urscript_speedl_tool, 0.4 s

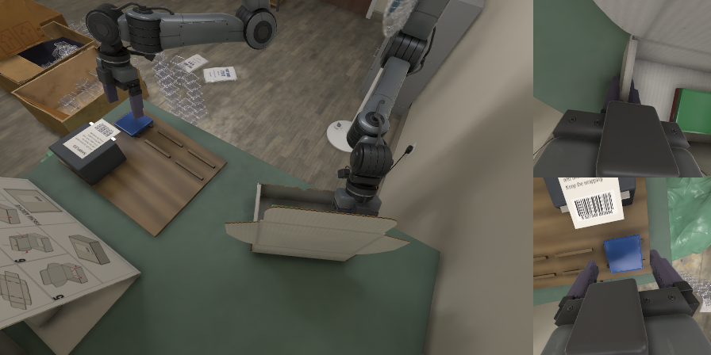R -364 527 541, -14 96 -22, -83 0 56, 94. L 247 593 198, -4 85 -52, -100 0 8, 13. Base. Camera 1457, 7 85 52, 100 -8 0

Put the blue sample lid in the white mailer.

speedl(in_tool([-0.005, 0.003, 0.021, 0.00, -0.03, 0.00]), a=5) # right
rq_move(0) # right
speedl(in_tool([0.000, 0.000, 0.000, 0.00, 0.00, 0.00]), a=5) # left
rq_move(244) # left
set_base([0.000, 0.000, 0.000])
